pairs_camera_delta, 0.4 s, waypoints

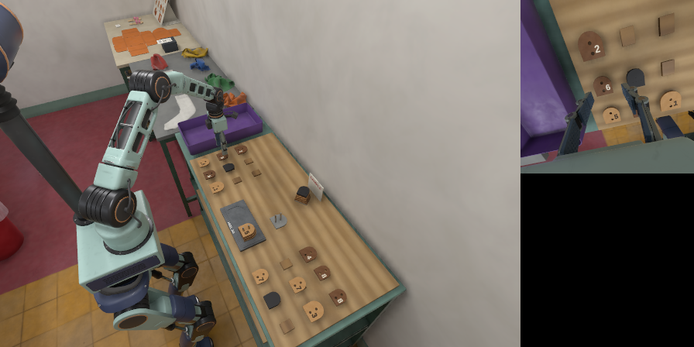R -186 -130 1361, 3 69 72, 44 64 -63, 65. Base. Camera 995, -3 -68 -73

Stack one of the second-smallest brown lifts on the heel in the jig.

position x=-2 y=+14 z=+30 rotation rx=+0.8 ry=+0.4 rz=+0.5 | base forward=+0 left=+0 turn_left=+0.0
